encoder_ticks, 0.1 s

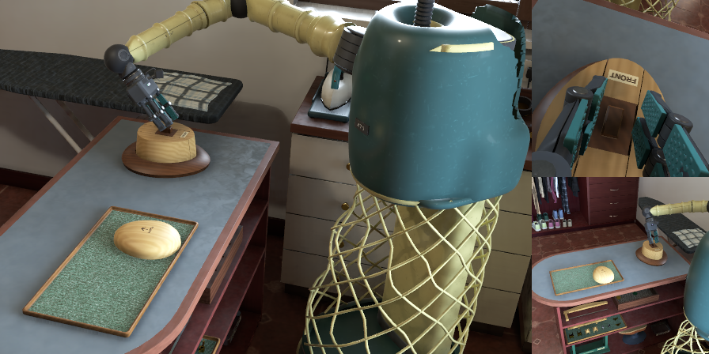R joints 107 79 61 97 126 98 -120, 552 -517 942, -48 43 -77, 68 73 -1, 38. Torso joints 655. Base. Camera 1284 1393 1917, -43 -75 -50, -88 47 5
3264,2942,2742,3157,3481,3167,680,38,655,0,0,2048

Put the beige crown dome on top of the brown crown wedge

3280,2941,2749,3162,3487,3152,728,38,655,0,0,2048
